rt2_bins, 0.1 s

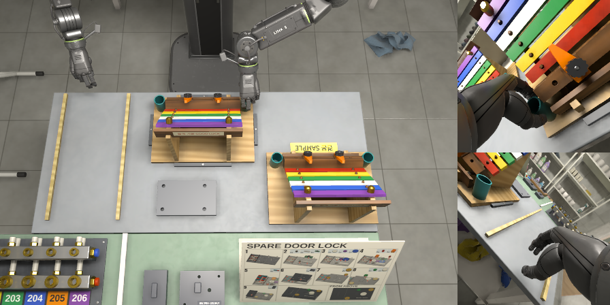R 449 -374 90, 10 0 -100, 98 20 10, 30, tips 13 18 104, 20 61 105, 5 61 106, -8 34 56, -18 33 50. L 521 141 68, 2 5 -100, -100 -4 -2, 34, tips 14 -15 104, 17 -61 105, 4 -62 105, -8 -34 55, -18 -33 50. Base. Camera 1126 77 1246, -34 1 -94, 1 100 0

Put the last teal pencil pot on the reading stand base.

0 128 128 128 128 128 128 159 128 128 128 128 128 128 128 128 128 128 128 128 128 128 128 127 128 133 128 128 128 104 128 132 128 128 124 128 128 124 128 128 128 128 128 128 128 128 128 128
